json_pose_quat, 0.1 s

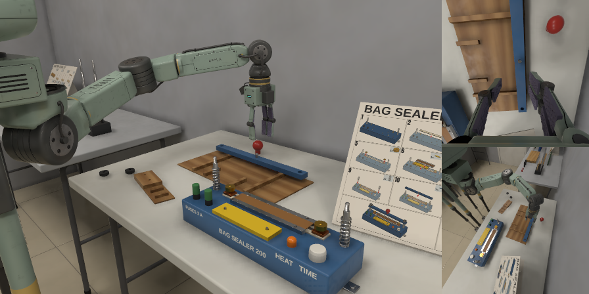R 828 -98 130, 0 -1 -100, 99 -12 0, 52. Base. Camera 17 -796 462, 64 69 -33, 73 -69 -4
{"arm": {"position": [0.828, -0.098, 0.130], "rotation": [0.001, 0.747, 0.665, -0.004], "gripper": 0.052}, "base": [0.000, 0.000, 0.000]}

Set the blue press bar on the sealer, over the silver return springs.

{"arm": {"position": [0.842, -0.073, 0.113], "rotation": [-0.001, 0.722, 0.692, 0.001]}}
